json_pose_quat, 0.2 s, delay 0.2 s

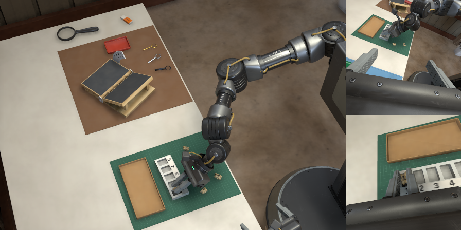R 731 -30 849, 73 7 -67, 9 -100 0, 15. L 564 258 1074, 12 -87 -48, -98 -19 9, 110. Camera 974 781 2413, -17 -57 -80, -95 30 -2
{"right": {"position": [0.731, -0.030, 0.849], "rotation": [0.018, -0.914, -0.042, -0.403], "gripper": 0.015}, "left": {"position": [0.564, 0.258, 1.074], "rotation": [0.353, 0.679, -0.530, 0.365], "gripper": 0.110}}

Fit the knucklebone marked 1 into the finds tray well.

{"right": {"position": [0.731, -0.029, 0.847], "rotation": [0.018, -0.914, -0.043, -0.404], "gripper": 0.012}, "left": {"position": [0.564, 0.258, 1.075]}}
